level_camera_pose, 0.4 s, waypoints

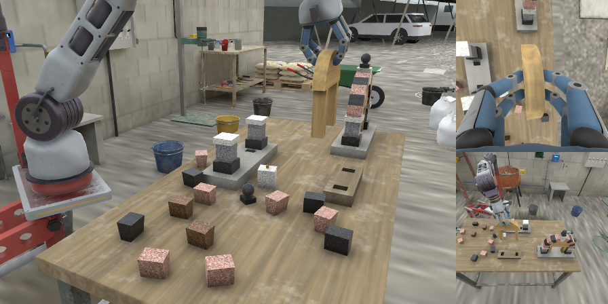R 240 91 892, 30 93 20, 86 -17 -49, 23, tips 18 -18 146, 18 21 146, -18 21 146, -18 -19 146. Base. Camera 423, 0 35 94, 100 0 0
R560523473530593520586483451023t500500500i500500500m500500500r500500500 B500500500

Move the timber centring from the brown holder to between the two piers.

R523518494529594520586484452008t500531482i500455472m500456472r500541473
